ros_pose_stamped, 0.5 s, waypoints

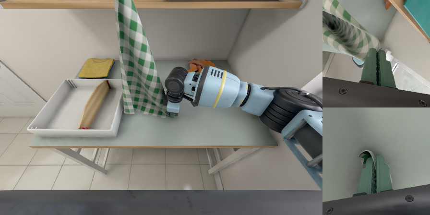R 531 -54 795, 0 0 -100, -98 19 0, 4. L 622 113 1277, 21 -61 -77, 26 -72 64, 3. Base. Head 0 52. Camera 198 0 1278, 61 0 -79, 0 -100 0
right_pose: {position: {x: 0.5311, y: -0.0541, z: 0.7947}, orientation: {x: 0.634, y: -0.773, z: -0.002, w: 0.000}}
right_gripper: {position: 0.0037}
left_pose: {position: {x: 0.6217, y: 0.1130, z: 1.2774}, orientation: {x: 0.926, y: 0.161, z: 0.057, w: 0.337}}
left_gripper: {position: 0.0027}
base: {forward: 0.0000, left: 0.0000, turn_left: 0.000}
head: {pan: 0.000, tilt: 0.909}

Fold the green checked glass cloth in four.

right_pose: {position: {x: 0.5297, y: -0.0543, z: 0.7907}, orientation: {x: 0.635, y: -0.773, z: -0.004, w: 0.004}}
right_gripper: {position: 0.0060}
left_pose: {position: {x: 0.6217, y: 0.1130, z: 1.2773}, orientation: {x: 0.926, y: 0.161, z: 0.057, w: 0.337}}
left_gripper: {position: 0.0049}
